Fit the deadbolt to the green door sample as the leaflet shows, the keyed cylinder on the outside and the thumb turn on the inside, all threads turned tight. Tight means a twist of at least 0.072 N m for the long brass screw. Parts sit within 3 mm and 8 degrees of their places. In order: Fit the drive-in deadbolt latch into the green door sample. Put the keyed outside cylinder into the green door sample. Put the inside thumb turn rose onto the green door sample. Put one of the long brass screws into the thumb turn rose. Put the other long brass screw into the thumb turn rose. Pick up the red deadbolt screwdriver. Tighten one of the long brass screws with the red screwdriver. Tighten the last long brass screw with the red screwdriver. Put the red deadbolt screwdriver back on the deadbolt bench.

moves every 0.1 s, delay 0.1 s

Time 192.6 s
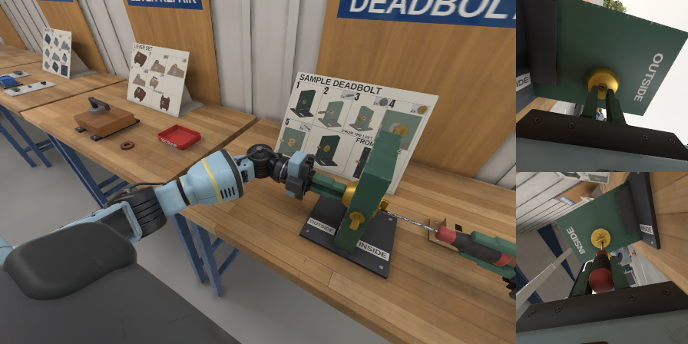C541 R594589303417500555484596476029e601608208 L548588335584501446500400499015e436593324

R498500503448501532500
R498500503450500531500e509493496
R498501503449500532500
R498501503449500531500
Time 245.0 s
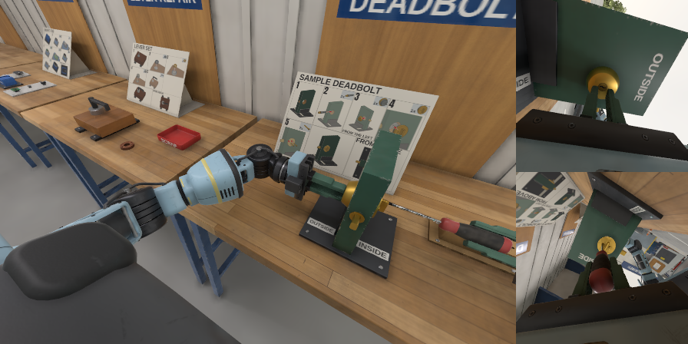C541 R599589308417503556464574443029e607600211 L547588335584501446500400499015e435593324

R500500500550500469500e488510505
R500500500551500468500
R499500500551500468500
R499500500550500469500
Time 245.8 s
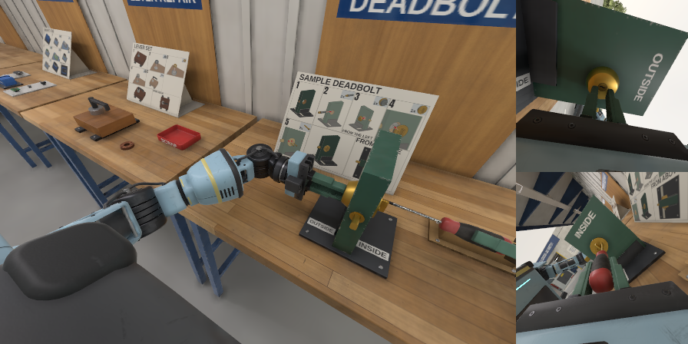C541 R599588308417497556547551572029e599606217 L547588335584501446500400499015e435593324

R500499499547501470500
R500500500549501470500
R499500500549500469500e494498510
R499500500550500468500
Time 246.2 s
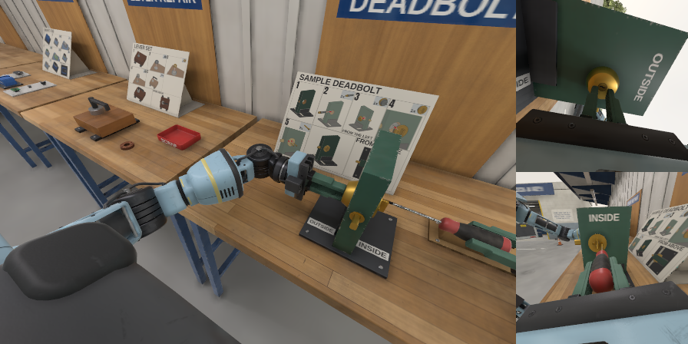C541 R599589308416496554550459576029e596606221 L547588335584501446500400499015e435593324

R499500500550500468500
R500501500536500477500
R500499500517500490500
hold
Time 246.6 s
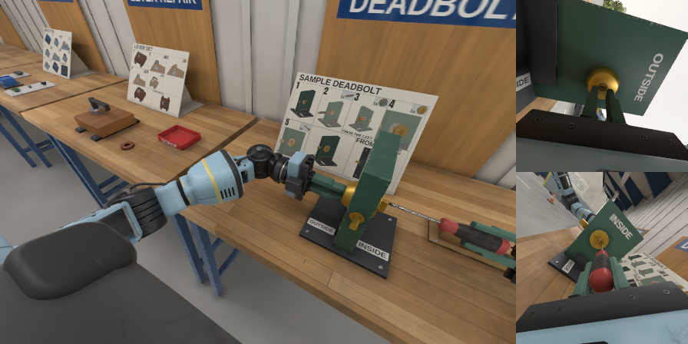C541 R599589308415498552528414542029e596605223 L547589335584501446500400499016e435593324

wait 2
R499500500
R497500501
R495500503
R494500504497500502500
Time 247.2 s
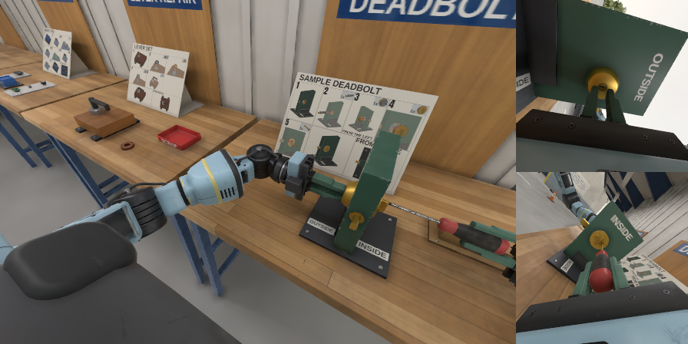C541 R598589309414497552528413542029e595606223 L547588335584501446500400499015e435593324

R495500503485500509500
R497499502473500517500
R497500502467500521500e498503499
R497500502466500522500
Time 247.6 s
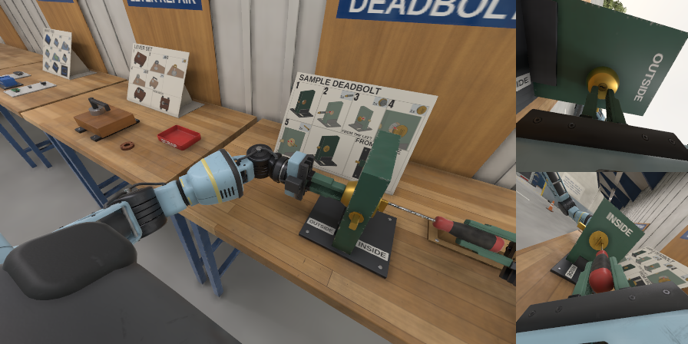C541 R597589309415497552541434563029e595606222 L547588335584501446500400499015e435593324

R497500502465500523500
R497500502465500522500
R497500502465500522500
R497500502465500522500
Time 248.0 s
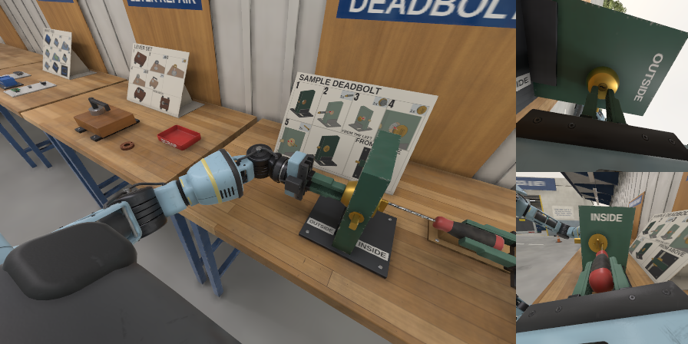C541 R597589309416496554554489583029e596607220 L547588335584501446500400499015e435593324

R497500502465500522500
R497500502465501522500e500503495
R497500502465501522500
R497500502465500522500
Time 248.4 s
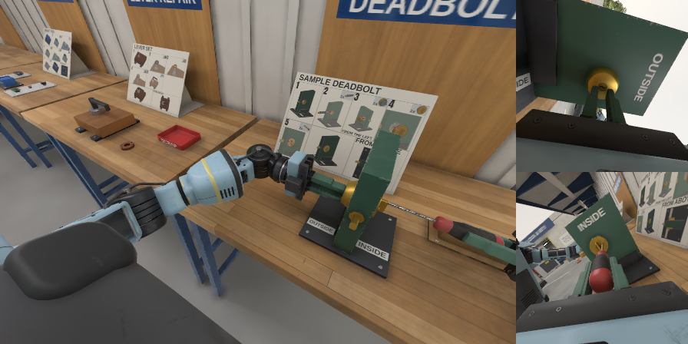C541 R597589309417496556548548574029e597607217 L547588335584501446500400499015e435593324

R497500502465500522500
R497500502465500521500
R497500502465500521500
R497500502465501522500e503499496
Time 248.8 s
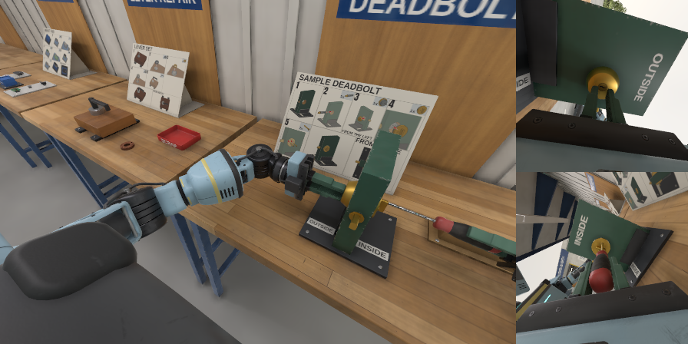C541 R597589309418498557527586543029e599606215 L547588335584501446500400499015e435593324

R498500503465501522500
R498500503465500522500
R498500503465500522500
R498500502464501522500
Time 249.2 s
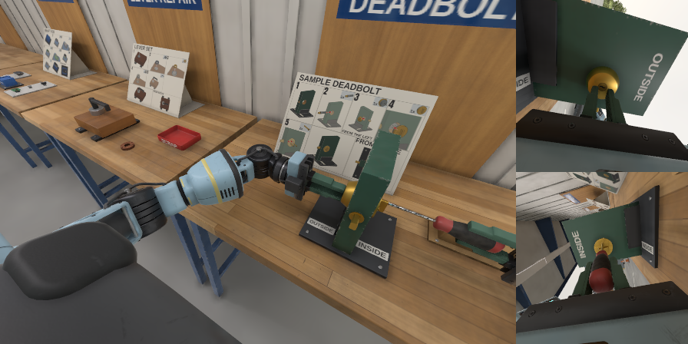C541 R597589309418500557491599488029e602604213 L547588335584501446500400499015e435593324

R498499502465501521500
R498499503465500521500e505496499
R498500503464500522500
R498501502466501521500
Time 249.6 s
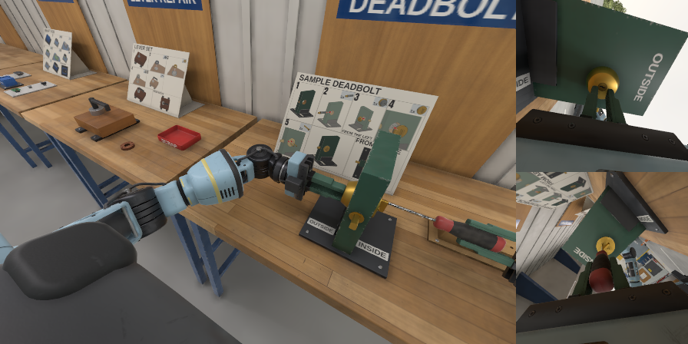C541 R597588309417502556466578447029e605602213 L547588335584501446500400499015e435593324

R498500502474501516500
R498500502482501511500
R500500500501500500500
R500500500507500496500
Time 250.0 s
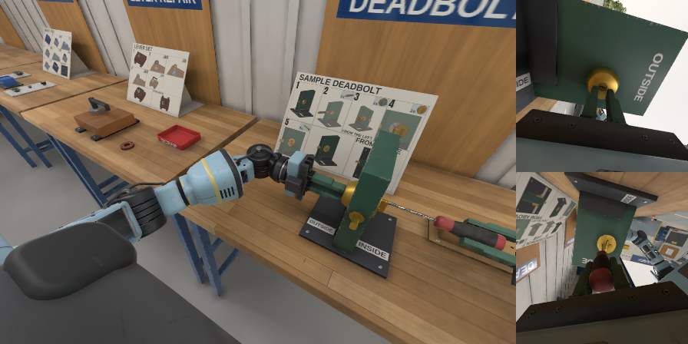C541 R597588309417503555451542424029e607600212 L547588335584501446500400499015e435593324

hold
hold
hold
R498500502495500503500
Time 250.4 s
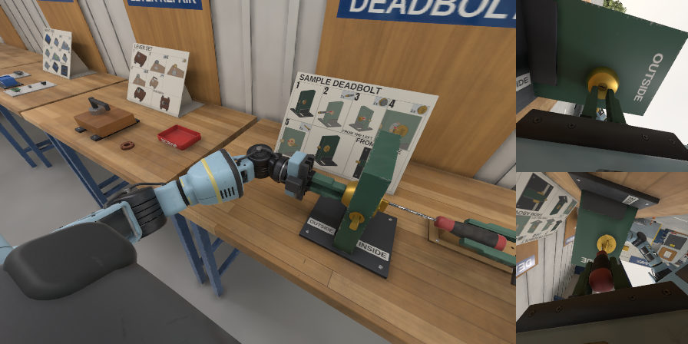C541 R597588309417503555453549427029e606601212 L547588335584501446500400499015e435593324

R497500502491500505500
R496500502493500504500
L500500500
hold
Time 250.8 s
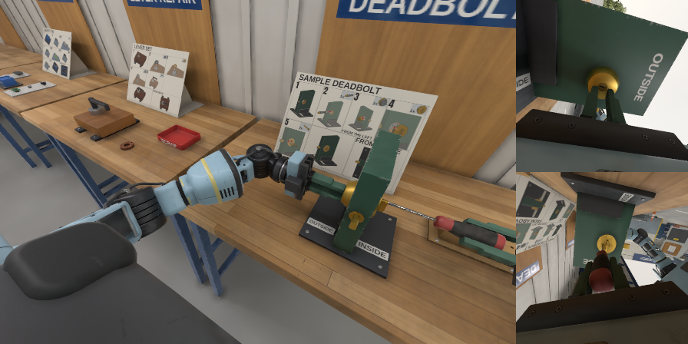C541 R597588309417503555451541423029e607600212 L547588335584501446500400499015e435593324

hold
R498500502504500498500 L496500502
R499500501508500495500 L492500505
R503500498507500496500 L488500508
R508500495504500498500 L485500510
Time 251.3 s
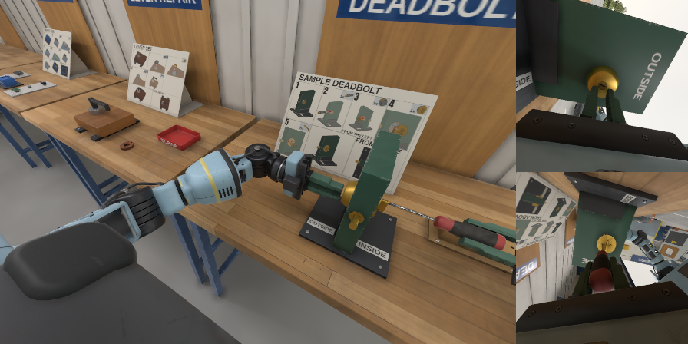C541 R597588309417503555452547425029e607600212 L546588336584501446500400499015e434593324

R513500492502500499500 L484500510
R516500490 L485500510
R520500487 L487500508
R521500487 L491500506
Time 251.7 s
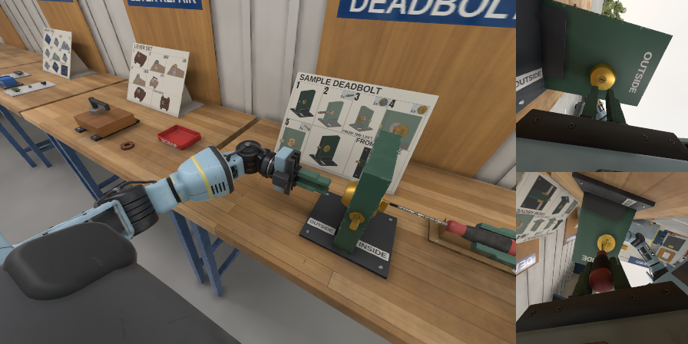C541 R602588306417503555453551427029e608599210 L539588340584501446500400499015e430592324

R513499491 L496500503
R504499497
hold
hold
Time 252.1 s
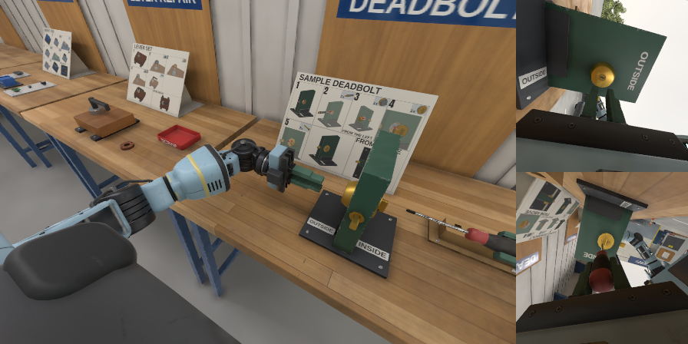C541 R607588302417503555453550427029e610598208 L537588342584501446500400499015e429591324

R500500500
R499499501 L500499500501500500539
R494494504501500498500 L499495501503500500500
R489487508502500497500 L497489502506499499500
R488475510504499496500 L495481502511499499500
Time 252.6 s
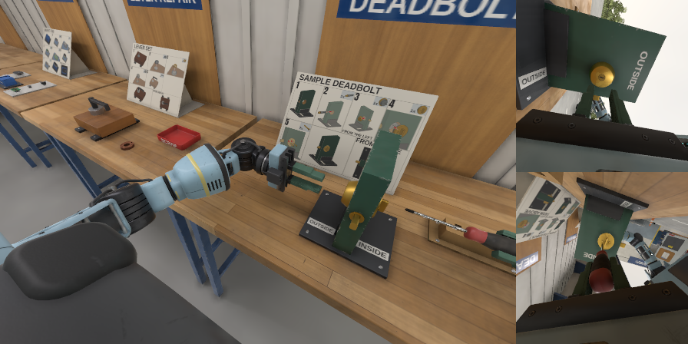C541 R606587303417504555454551427029e610597209 L537587342584502446500400497035e429591324

R489464510505499495500e502492513 L494475502516500499500
R493452508507499495500 L492468503520500499500
R497444506508499495500 L490465503522501500500
R498439506510499494500 L489461503526502500500
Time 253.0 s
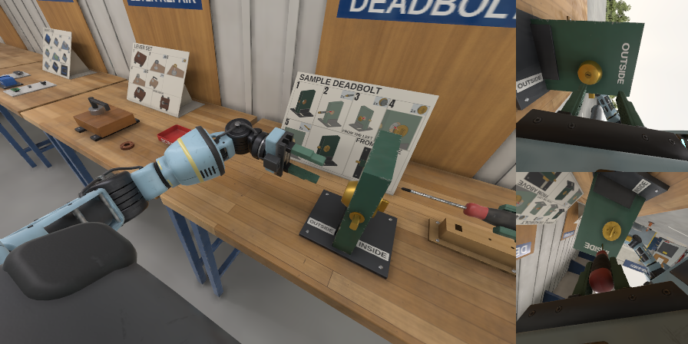C541 R602573307416506554459560431029e611594213 L534577343585512448499403475054e425584327

R494442508510498492500 L488460504528504499500
R483451514511496488500 L487459507530506499500
R472462521511494484500 L487460509532507499500
R461478527510493483500 L489465510530507498500
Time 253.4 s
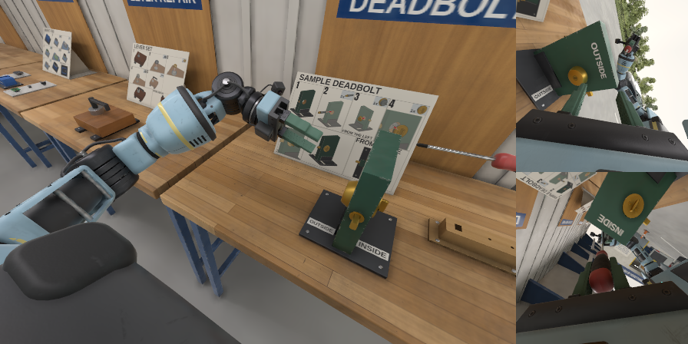C541 R598548311415509552471574440029e614581222 L529559345582532453495422438054e423571332

R455492529508492482500 L491471511527507498500
R451503531507491482500e481483535 L494477511524507498500
R450507531507491482500e477484535 L496481510521507498500
R450510531506492483500 L498487509519506499500
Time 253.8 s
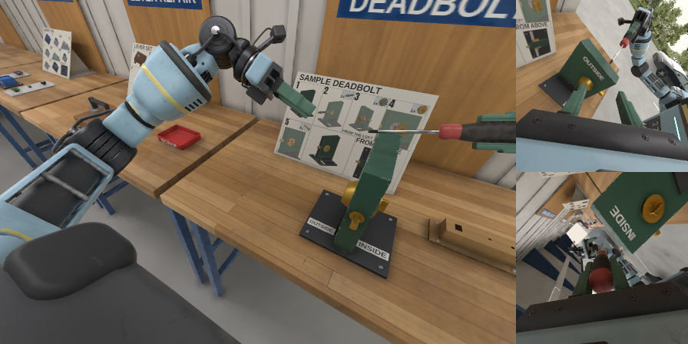C541 R577544325414529542504586449029e606570241 L524545350579549462484458411054e426558335

R450510531506492483500 L499489508518506499500
R452509530505491484500 L501493506517506500500
R454506529504491486500 L504496506516506500500
R460502526504493489500 L506500504514506500500
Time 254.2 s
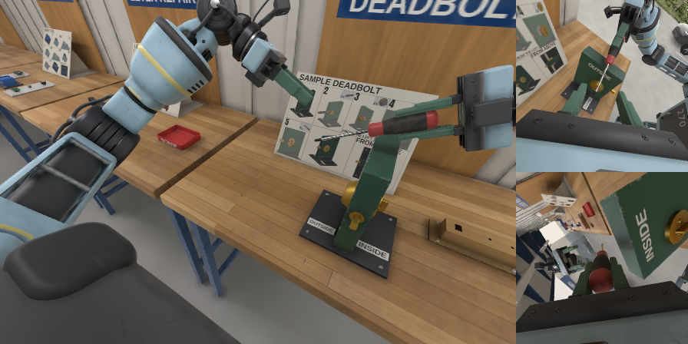C541 R555548339418547534532585459029e594559255 L524541353576557469475483405054e430553336

R467499522504494491500 L507503501511505500500
R476495516503496494500 L507505499508503500500
R484494511502498496500 L506505498506502500500
R493496506501499498500 L504503499
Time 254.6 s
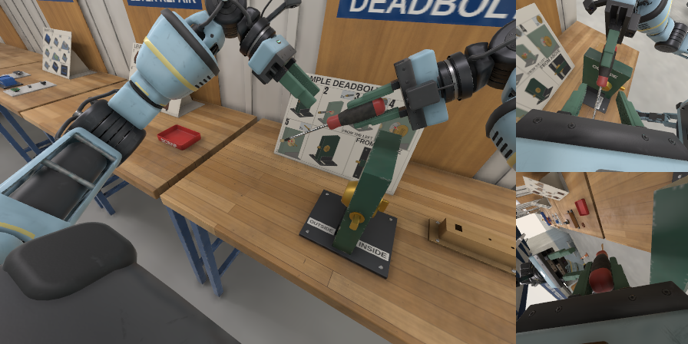C541 R543547347422555530545582465029e585551261 L527542354574561473469496405054e432553336

L502501500501501500500
R500500500
hold
hold
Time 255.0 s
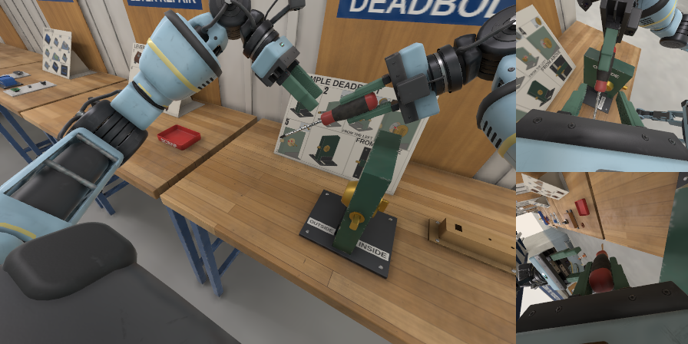C541 R541546349423556529547582466029e583549262 L528543354574562474467499406054e432553337

hold
L504504498500499501500
L508509497
L511512496
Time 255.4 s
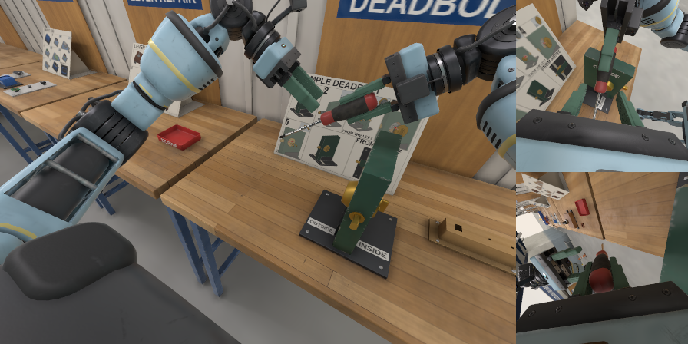C541 R541546348423556530547582466029e583549262 L529544353573563474468499405054e433553337

L512513496
L512512496
L511510497
L508508497
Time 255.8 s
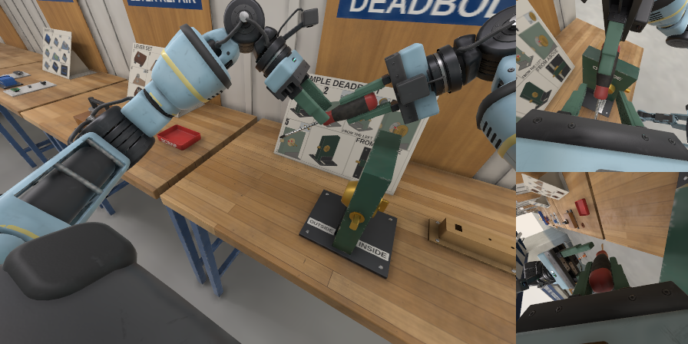C541 R541546348423556530547582466029e583549262 L535550351573563474468499405054e435556337

L506506498
L504503499
hold
hold
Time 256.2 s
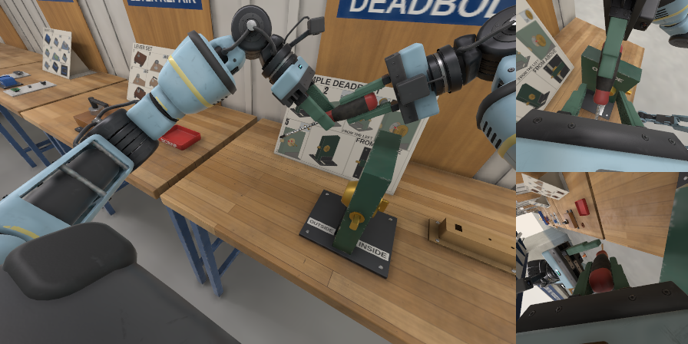C541 R541546348423556530547582466029e583549262 L537551351573563474468499405054e436557336

L499499500500499500460
L499499500500500500460
L500500500500500500460
L500500500500500500460
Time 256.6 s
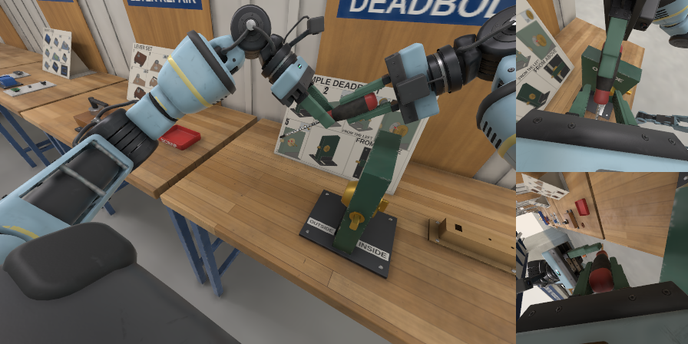C541 R541546348423556530547582466029e583549262 L537551351573563475468499405026e436557336

hold
hold
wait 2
R501499500500500500521
hold
